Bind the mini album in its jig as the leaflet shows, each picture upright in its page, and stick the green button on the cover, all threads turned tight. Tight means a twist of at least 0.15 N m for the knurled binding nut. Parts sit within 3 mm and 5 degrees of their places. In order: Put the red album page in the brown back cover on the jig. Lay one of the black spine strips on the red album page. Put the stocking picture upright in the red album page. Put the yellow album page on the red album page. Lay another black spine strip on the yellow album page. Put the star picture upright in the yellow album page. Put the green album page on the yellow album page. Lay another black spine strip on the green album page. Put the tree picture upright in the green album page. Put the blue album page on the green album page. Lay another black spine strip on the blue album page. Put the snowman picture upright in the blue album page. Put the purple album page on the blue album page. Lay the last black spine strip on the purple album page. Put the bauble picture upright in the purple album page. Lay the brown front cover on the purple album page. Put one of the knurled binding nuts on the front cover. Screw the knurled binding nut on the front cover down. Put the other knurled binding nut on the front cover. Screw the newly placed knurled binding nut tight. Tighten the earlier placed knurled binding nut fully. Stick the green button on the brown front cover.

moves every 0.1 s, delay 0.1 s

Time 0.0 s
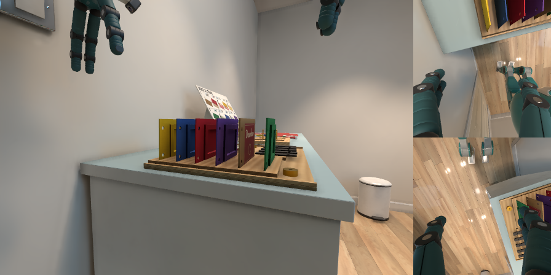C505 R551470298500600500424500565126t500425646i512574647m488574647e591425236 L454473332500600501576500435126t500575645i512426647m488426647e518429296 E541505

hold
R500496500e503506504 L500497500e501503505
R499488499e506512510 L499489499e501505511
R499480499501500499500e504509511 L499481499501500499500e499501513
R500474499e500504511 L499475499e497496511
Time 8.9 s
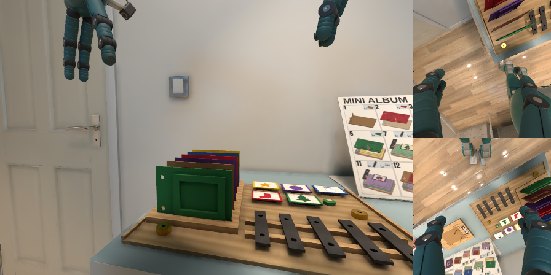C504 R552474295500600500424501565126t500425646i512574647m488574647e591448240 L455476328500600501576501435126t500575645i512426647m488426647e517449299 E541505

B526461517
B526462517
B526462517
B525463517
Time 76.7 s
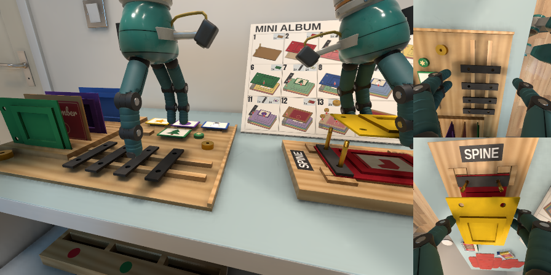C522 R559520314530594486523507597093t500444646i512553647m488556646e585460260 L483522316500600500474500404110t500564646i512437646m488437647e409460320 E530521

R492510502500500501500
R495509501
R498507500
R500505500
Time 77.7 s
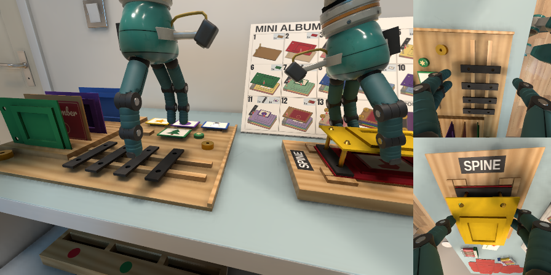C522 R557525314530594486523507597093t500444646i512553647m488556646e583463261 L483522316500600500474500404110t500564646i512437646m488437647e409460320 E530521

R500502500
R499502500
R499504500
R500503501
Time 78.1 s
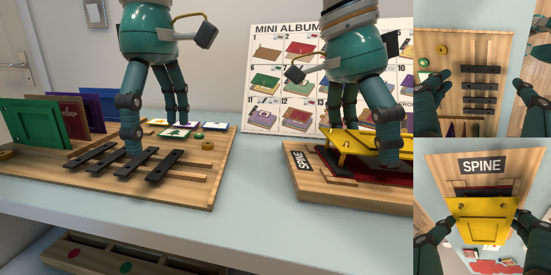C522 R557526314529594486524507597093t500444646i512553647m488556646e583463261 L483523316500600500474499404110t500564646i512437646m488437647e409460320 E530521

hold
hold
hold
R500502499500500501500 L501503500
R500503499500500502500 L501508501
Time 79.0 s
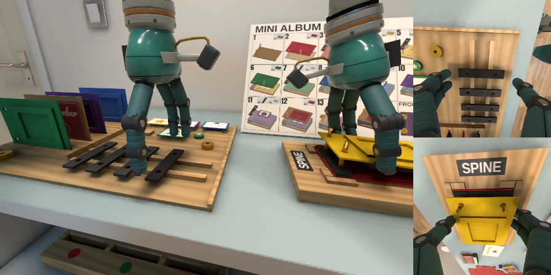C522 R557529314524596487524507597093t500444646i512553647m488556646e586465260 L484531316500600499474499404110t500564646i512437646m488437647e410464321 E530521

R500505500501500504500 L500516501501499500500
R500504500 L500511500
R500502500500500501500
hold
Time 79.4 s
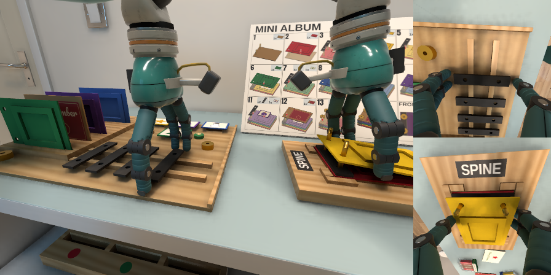C522 R557530314520597488523507597093t500444646i512553646m488556646e587466259 L484536316500600500474500403110t500564646i512437646m488437647e411467321 E530521

hold
Rt500504501i500499501m500496501 Lt500491500i500505500m500508500
Rt500499500i500500501m500500501 Lt500489500m500510500
Rt500499500i500501500m500502500 Lt500493499i500505500m500505500
Rt500498500i500503500m500503500 Lt500501500i500506500
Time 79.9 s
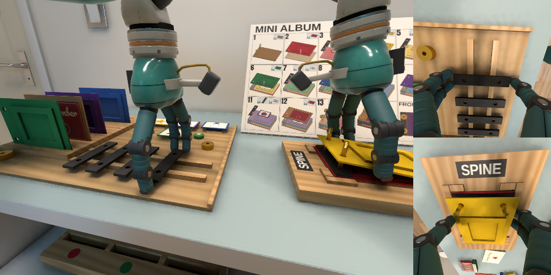C522 R557530314520597488523507597095t500443646i512554647m488557647e587466259 L484536316500600500474500403099t500558646i512441646m488443647e411467321 E530521

Rt500497500i500504500m500504500 Lt500505500i500502500m500501500
Rt500492500i500510500m500507500 Lt500500501i500503501m500504501
Ri500512500 Lt500494501i500505501m500507501
Ri500511500 Lt500489501i500509501m500510501
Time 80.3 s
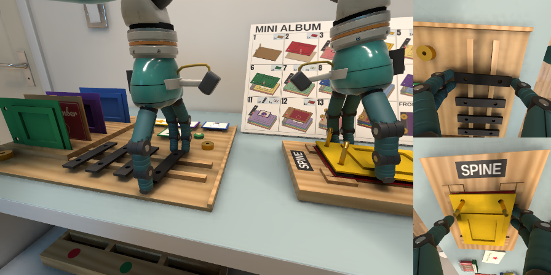C522 R557531314520597488523507597107t500437646i512561647m488563647e587466259 L484536316500600500474500403098t500559646i512444647m488446647e411467321 E530521

Ri500505500
Ri500499500 Li500510500
R500497500i500496500 L500498500t500491500i500512500m500501499
R500492500 L500493500t500490500i500513500
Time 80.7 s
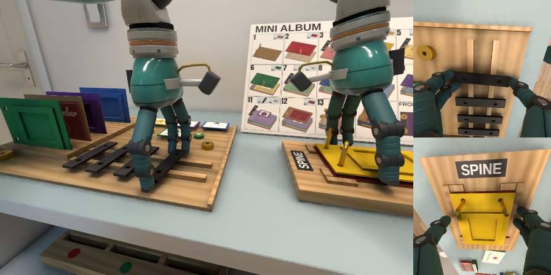C522 R557531314520597488523508597114t500434645i512567647m488565647e587466259 L484536316500600500474500403091t500556646i512444647m488454648e411467321 E530521

R500484500 L500484500m500501499
R500474499 L500473500t500492500i500510501m500499500e498484498
R504467493501498501500 L506465500t500495500i500508501m500498500e504482501
R511463483501495503500 L516461500t500496500i500507501m500497500
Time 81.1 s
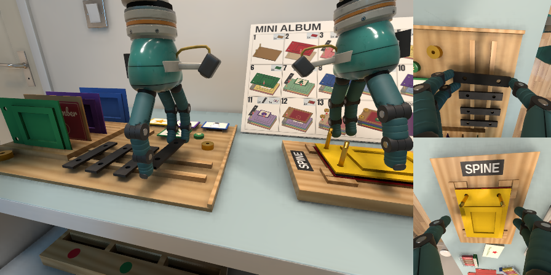C522 R557522314520597488523507597113t500434645i512565647m488565647e589460258 L484527316500600501475501403091t500556646i512444646m488453647e411461321 E530521

R519468471501492505500 L529468499499500500500t500498501
R523472464502490506500e540484465 L543478500i500506501m500497500
R525480459502488506500e541488459 L550491500t500498500
R526483458502488506500 L552498500t500496500i500508500m500499500
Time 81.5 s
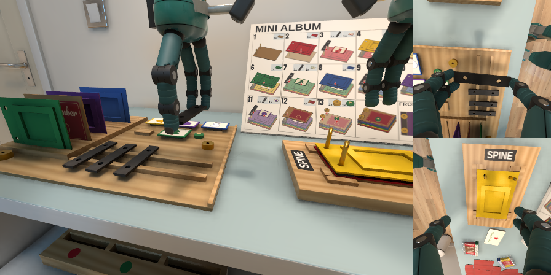C522 R565508301514599493510505599113t500434645i512565647m488565647e606454243 L499515317500600500475500403093t500557646i512444647m488450647e428460327 E530521

R527486457501488506500 L552501500t500493500i500510500m500503500
R526486457501488507500 L553502500t500490501i500512501m500505500
R524487461501489506500 L553503500i500511501
R521489467501490505500 L552503500t500492501i500508501m500501500e550501495
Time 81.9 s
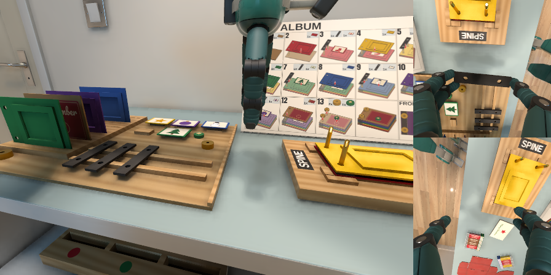C522 R575502284506600498493502600113t500434645i512565647m488565647e617453227 L519515317500600500475500403092t500557645i512445646m488452647e446462329 E530521

R515492475500492504500 L547503501t500495501i500508501m500497500e544499493
R509495484500495503500 L540503501t500496500i500507501m500496500
R505498492 L530503501t500497500i500506501
L519500500500501499500t500498500
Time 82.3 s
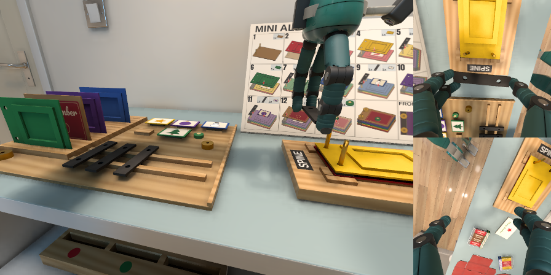C522 R582499273500600500481500598113t500434645i512565647m488565647e623452212 L539517317499600500475500403092t500556646i512444646m488452647e466463326 E530521

L509500500t500497500i500507500
L504500500t500495501i500510501m500502500
R500500500 Lt500492501i500511501m500503500
hold
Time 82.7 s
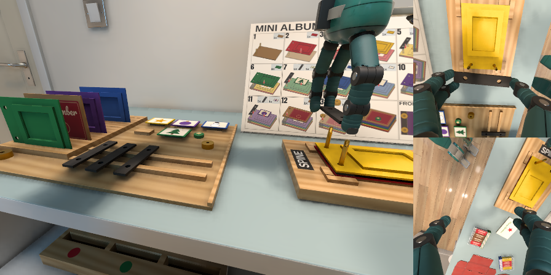C522 R582498273500600500481500598113t500434645i512565647m488565647e623451211 L545516317500600500474500403092t500557646i512445646m488451647e472463324 E530521

Lt500493500i500508500m500501500
hold
Lt500495500i500507500m500499500
Lt500496501i500507501m500498500
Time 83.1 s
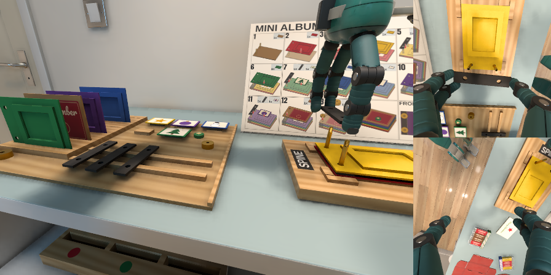C522 R582498272500600500481500598113t500434645i512565647m488565647e623451211 L545516317500600500474500403091t500556645i512444646m488452647e472463324 E530521

Lt500497501i500506501m500497500
L501502500500499500500t500498501i500505501
L502506499500497500500
L504511499501497500500t500494500i500509501m500501500
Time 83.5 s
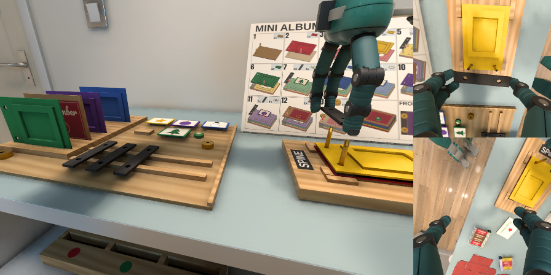C522 R582498273500600500481500598113t500434645i512565647m488565647e623451211 L546518317500600500476500403094t500558646i512444646m488450647e472464324 E530521

L505515499501497499500t500490501i500511501m500504500
L504514499501497499500t500489500i500512500m500505500
L502511499
L501508500t500492501i500510501m500501500
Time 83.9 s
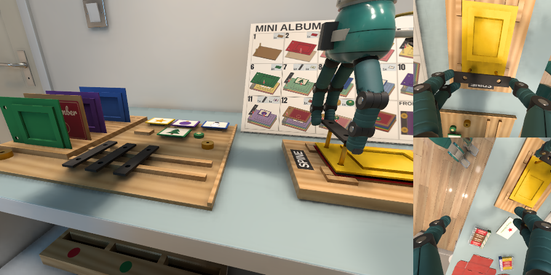C522 R582498273500600500481500598113t500434645i512565647m488565647e623451211 L547523317501600502479502402090t500556646i512444646m488453647e473466324 E530521

L500507500t500495501i500509501m500498500
L499505500t500496501i500508501m500496500
L500504500t500497500i500507501m500496500
L500503500t500498500i500506501
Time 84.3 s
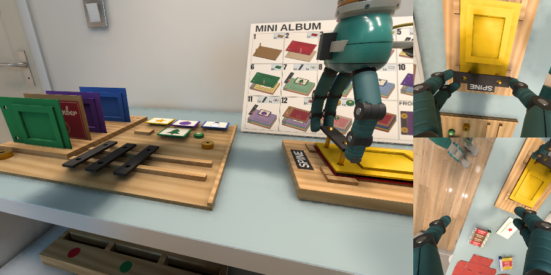C522 R582498273500600500481500598113t500434645i512565647m488565647e623451211 L547525317501600502479502402092t500556646i512444646m488451647e473468324 E530521

hold
hold
Lt500495501i500510501m500501500
L500500500t500493501m500502500
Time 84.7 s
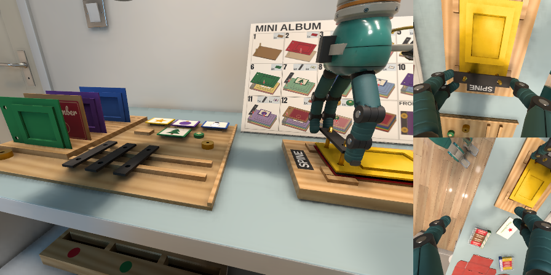C522 R582498273500600500481500598113t500434645i512565647m488565647e623451211 L547526317501600502479502402093t500557646i512444646m488450647e473468324 E530521

L500499500i500510501
L500497500t500492501i500511501m500502500
L500495500t500492500
Lt500493500i500509500
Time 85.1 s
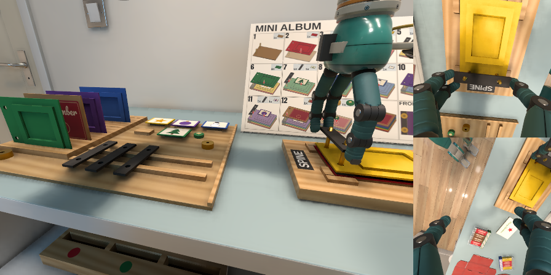C522 R582498273500600500481500598113t500434645i512565647m488565647e623451211 L547525317501600502479502402091t500557646i512444647m488452647e473468324 E530521

L501500499i500508500
L501502499t500494501m500499500
L500503500t500496501i500507501m500498500
L500503500500500499500t500497501
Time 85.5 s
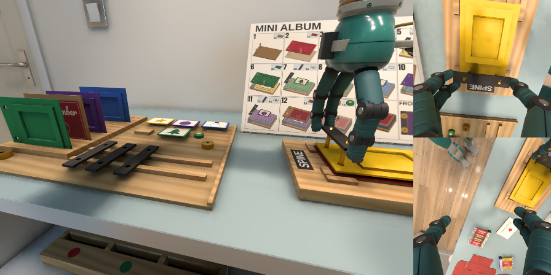C522 R582498273500600500481500598113t500434645i512565647m488565647e623451211 L547525317501600502479502402092t500556646i512444646m488452647e473468324 E530521

L500503500t500497500i500506501m500498500
L500502500
L500502500t500495500i500509501m500500499
Lt500494501m500504500
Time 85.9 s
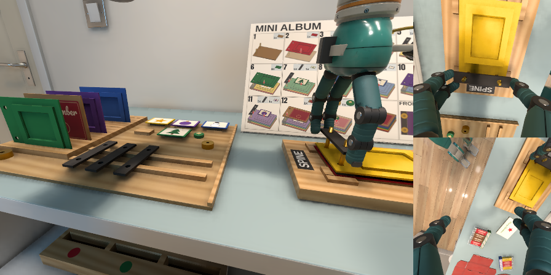C522 R582498273500600500481500598113t500434645i512565647m488565647e623451211 L548526317502600502479502402093t500557646i512444646m488451647e473469324 E530521

Li500510501
Li500508500m500502500
Lt500495500i500507500m500499500
L500503500t500497500i500506500m500498500
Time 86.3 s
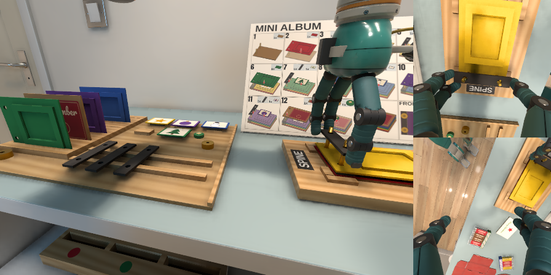C522 R582498273500600500481500598113t500434645i512565647m488565647e623451211 L547527317502600502479502402091t500557646i512444646m488453647e473469324 E530521

L500508500i500505501m500498500
L500511500
L500512500t500498500m500498500
L500509500m500499500
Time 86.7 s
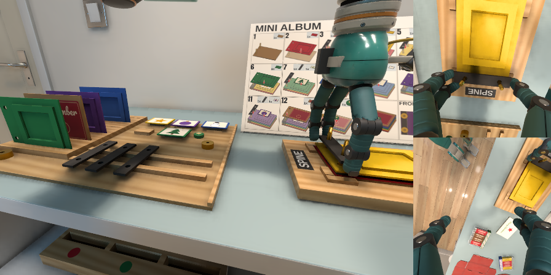C522 R582498273500600500481500598113t500434645i512565647m488565647e623451211 L547531317502600502479502402093t500557645i512444646m488452647e473471324 E530521

L500504500
Lt500495500i500507500m500501500
Lt500494501m500502500
hold
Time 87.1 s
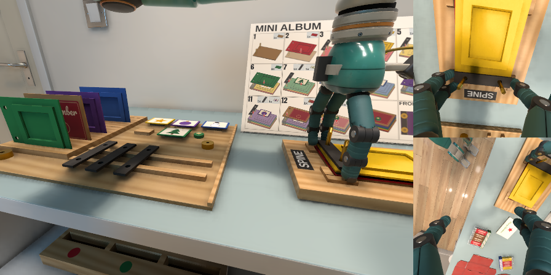C522 R582498273500600500481500598113t500434645i512565647m488565647e623451211 L547532317502600502479502402092t500557645i512445646m488452647e473472324 E530521

Lt500497500i500504500m500501500
Lt500501500i500500501m500499500
Lt500502500i500499500m500498500
Lt500503500i500497500m500496500
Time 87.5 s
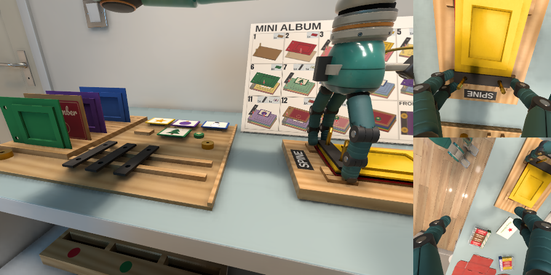C522 R582498273500600500481500598113t500434645i512565647m488565647e623451211 L547532317502600502479502402094t500559645i512443646m488451647e473472324 E530521

Lt500504500i500496500m500495500
Lt500507500i500493500m500487500
Li500496500m500489500
Lt500504500
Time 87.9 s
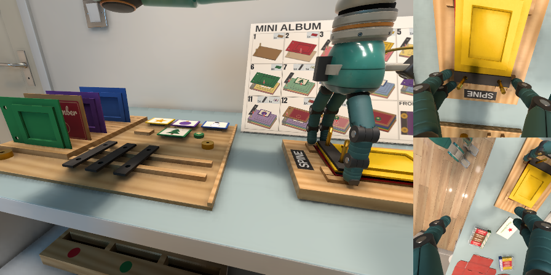C522 R582498273500600500481500598113t500434645i512565647m488565647e623451211 L547532317502600502479502402109t500565645i512438646m488440647e473472324 E530521

Lt500501500
Lt500498500
L500498500t500497500
L500495500
L500490500
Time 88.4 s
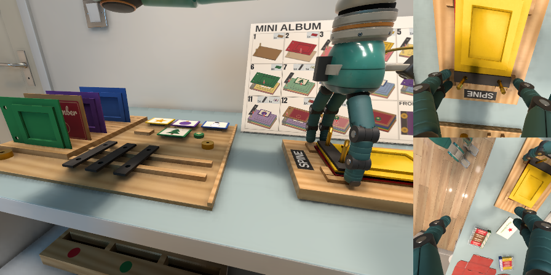C522 R582498273500600500481500598113t500434645i512565647m488565647e623451211 L547531317502600502479502402109t500564645i512437646m488438647e473471324 E530521

L500484500
L500480500e501485500
L500479500
L500482500
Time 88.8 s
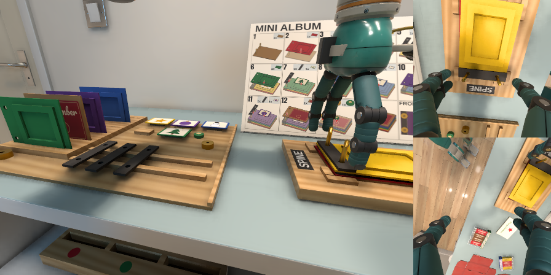C522 R582498273500600500481500598113t500434645i512565647m488565647e623451211 L548524317502600502479502402109t500564645i512437646m488438647e473466324 E530521

L499488500i500501500
L499493500
L500497500
hold
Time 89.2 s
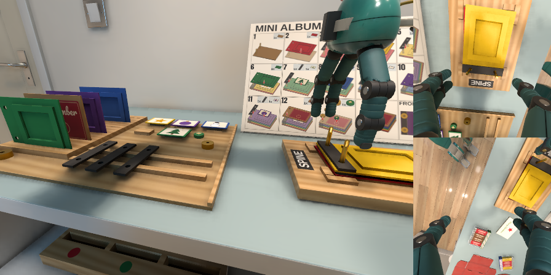C522 R582498273500600500481500598113t500434645i512565647m488565647e623451211 L547519317502600502479502402108t500563645i512438646m488438647e473464324 E530521

hold
L499496501t500496500i500505500m500504500
L496491504t500488500i500513500m500512500
L487489510500501500500i500513500
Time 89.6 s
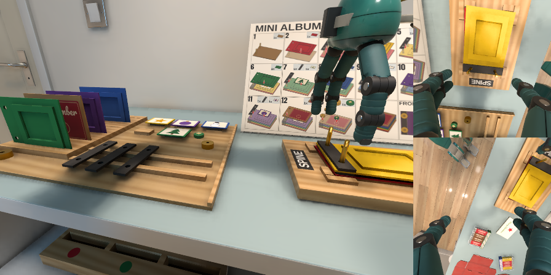C522 R582498273500600500481500598113t500434645i512565647m488565647e623451211 L547518317502600502479502402104t500561645i512441646m488440647e473464324 E530521

L477490517t500491500i500513500m500511500
L467493524t500495500i500513500m500512500
L461496529500501501500t500496500i500512500m500512500
L459499531t500494500i500505500m500511500
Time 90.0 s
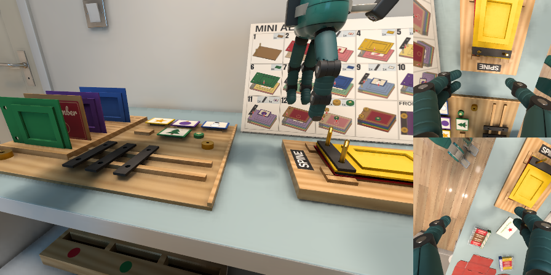C522 R582498273500600500481500598113t500434645i512565647m488565647e623451211 L533514327502600502478502402074t500550645i512460646m488457647e459462328 E530521

L459501531t500492500i500504500m500505500e460497504
L459501531t500491500m500504500e461496502
L458501532500501501500t500501500i500501500m500501500e463498500
L458502532t500498500i500505500m500505500e465499498
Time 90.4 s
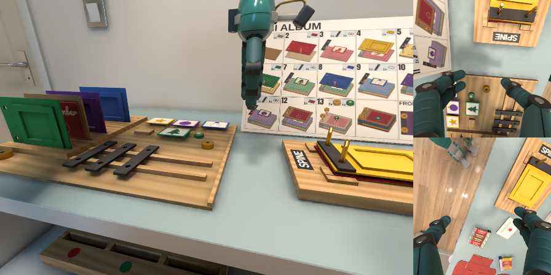C522 R582498272500600500481500598113t500434645i512565647m488565647e623452211 L515514340501600501477501403062t500542645i512463646m488463647e441462329 E530521

L458502532t500496500i500501500m500501500
L458502531
L458502531500501501500t500499500i500500501
L459501531t500498500i500499500
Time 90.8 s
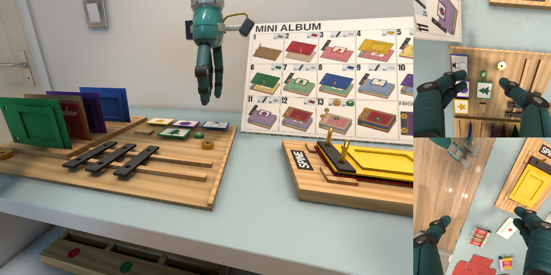C522 R582498272500600500481500598113t500434645i512565647m488565647e623452210 L499515352501600501477501403057t500539645i512464646m488465647e430462327 E530521

L459502531
L459504531500501500500
L460505530e484497495
L465507526500501501500
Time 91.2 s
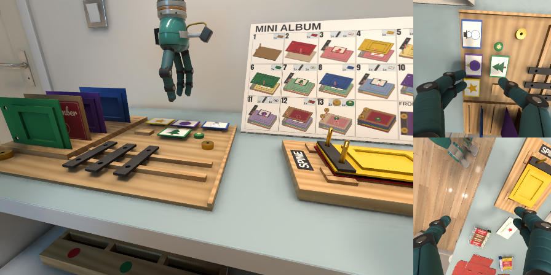C522 R582498273500600500481500598113t500434645i512565647m488565647e623451210 L479517367501600500475500403057t500538645i512464646m488464647e418461324 E530521

L473508521
L483510513
L491508507
L497505502
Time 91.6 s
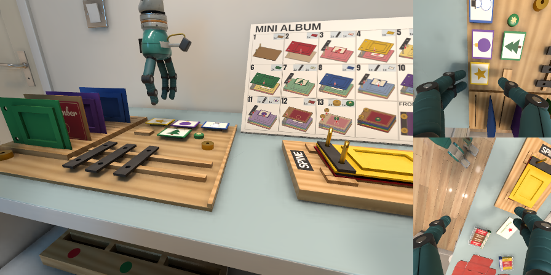C522 R582498272500600500481500598113t500434645i512565647m488565647e623452210 L470521374500600500474500403057t500538645i512464646m488464647e416462323 E530521

hold
hold
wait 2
L499504501
L498509502
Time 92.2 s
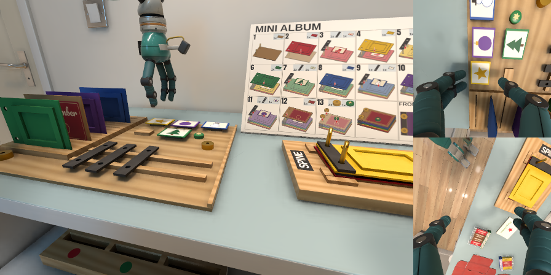C522 R582498272500600500481500598113t500434645i512565647m488565647e623452210 L470521374500600500474500403057t500538645i512464646m488464647e415463323 E530521

L496517503
L495523504
L496525504
L497523503
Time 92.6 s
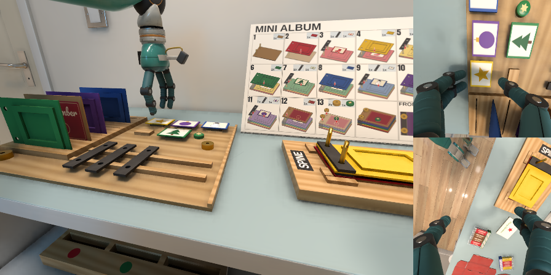C522 R582498273500600500481500598113t500434645i512565647m488565647e623452210 L468529375500600500474500403057t500538645i512464646m488464647e415467323 E530521

L498517501
L500511500
hold
L500502500
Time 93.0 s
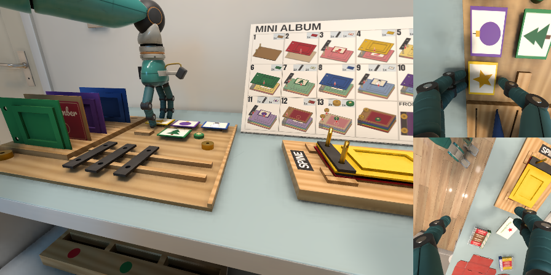C522 R582498272500600500481500598113t500434645i512565647m488565647e623452210 L467536375500600500474500403056t500537645i512464646m488464647e415469323 E530521

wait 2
Lt500495500i500505500m500505500
hold
Lt500495500i500505500m500505500
Lt500495500i500504500m500501500
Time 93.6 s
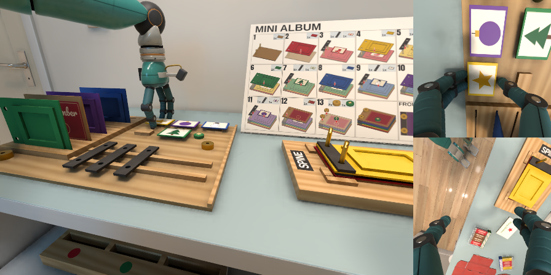C522 R582498272500600500481500598113t500434645i512565647m488565647e623452210 L467536376500600500474500403052t500535645i512467647m488466647e415469324 E530521

Lt500498500i500501500m500503500
Lt500495499i500503499m500505499
L500498500t500494499i500504499m500506499
L500494500t500493498i500506499m500508498
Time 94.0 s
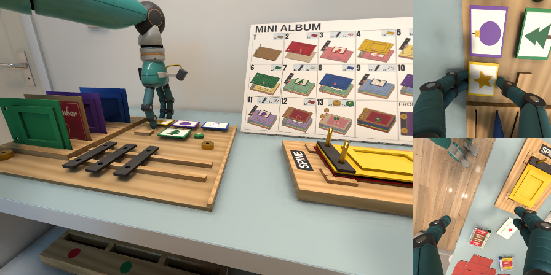C522 R582498272500600500481500598113t500434645i512565647m488565647e623452210 L467536376500600500474500403049t500533645i512468647m488467647e415469324 E530521

L500484500t500492499i500507499m500507499
L500474500t500491498i500508499m500507499
L504466497e501484500
L511461492i500507499e504482501
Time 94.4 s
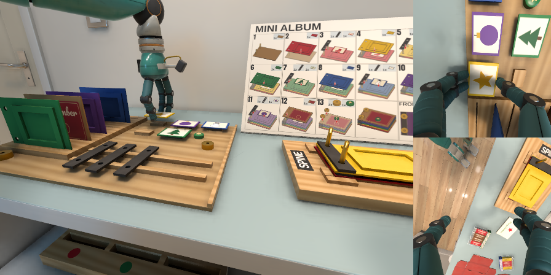C522 R582498272500600500481500598113t500434645i512565647m488565647e623452210 L468528375500600500474500403046t500532645i512470646m488469647e415464323 E530521

L521465486e508486502
L532476479e513492504
L540488473499500500500e518498506
L543496472e521500507
